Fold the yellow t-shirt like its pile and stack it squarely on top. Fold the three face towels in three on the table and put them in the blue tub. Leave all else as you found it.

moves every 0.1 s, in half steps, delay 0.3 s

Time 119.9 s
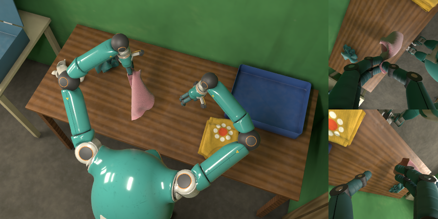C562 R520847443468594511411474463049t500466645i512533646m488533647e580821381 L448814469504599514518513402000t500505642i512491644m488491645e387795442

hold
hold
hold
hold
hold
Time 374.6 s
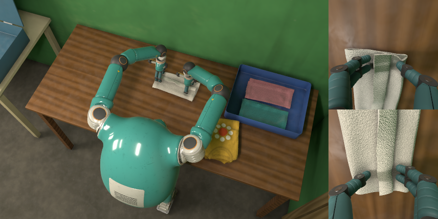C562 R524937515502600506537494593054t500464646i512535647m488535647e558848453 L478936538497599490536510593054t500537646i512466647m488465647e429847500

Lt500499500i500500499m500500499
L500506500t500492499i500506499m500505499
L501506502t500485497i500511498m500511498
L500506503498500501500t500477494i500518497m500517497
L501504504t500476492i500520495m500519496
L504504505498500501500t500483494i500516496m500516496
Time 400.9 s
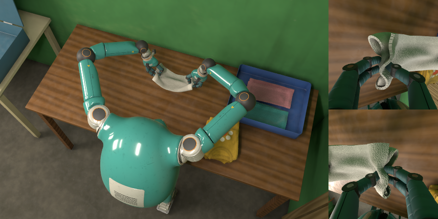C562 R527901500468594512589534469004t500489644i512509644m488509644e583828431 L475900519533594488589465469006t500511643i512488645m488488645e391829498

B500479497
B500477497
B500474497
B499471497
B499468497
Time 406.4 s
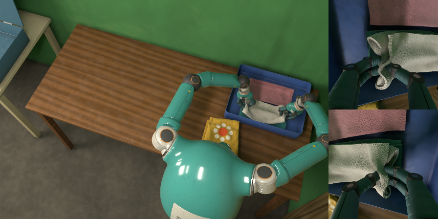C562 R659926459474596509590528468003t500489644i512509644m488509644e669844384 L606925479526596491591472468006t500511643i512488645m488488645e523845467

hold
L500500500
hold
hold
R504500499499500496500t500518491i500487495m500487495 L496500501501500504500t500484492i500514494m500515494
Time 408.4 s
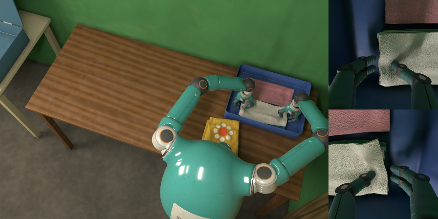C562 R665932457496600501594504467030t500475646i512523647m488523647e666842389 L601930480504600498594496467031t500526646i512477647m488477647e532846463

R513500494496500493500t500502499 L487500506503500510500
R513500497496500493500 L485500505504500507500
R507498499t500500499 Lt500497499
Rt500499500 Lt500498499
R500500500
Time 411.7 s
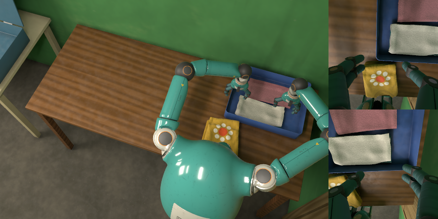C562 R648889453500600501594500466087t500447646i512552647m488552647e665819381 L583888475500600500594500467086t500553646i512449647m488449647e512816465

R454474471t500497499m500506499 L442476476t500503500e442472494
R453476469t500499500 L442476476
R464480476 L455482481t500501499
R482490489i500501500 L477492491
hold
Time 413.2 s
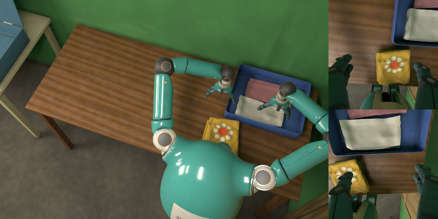C562 R630880442500600500594500466126t500425646i512574646m488574646e665812376 L562880466500600500594500467126t500575645i512426646m488426646e490806465

hold
hold
hold
hold
hold
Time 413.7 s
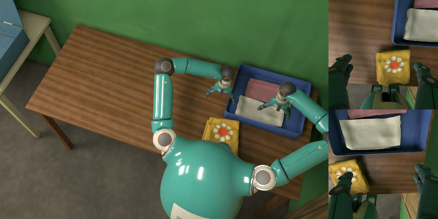C562 R630880442500600500594500466126t500425646i512574646m488574646e665812376 L562880466500600500594500467126t500575645i512426646m488426646e490806465

hold
hold
hold
hold
hold
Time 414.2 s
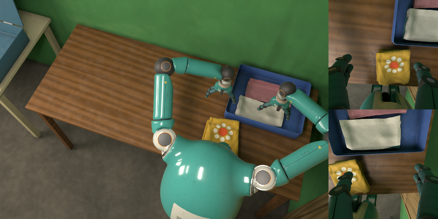C562 R630880442500600500594500466126t500425646i512574646m488574646e665812376 L562880466500600500594500467126t500575645i512426646m488426646e490806465

done
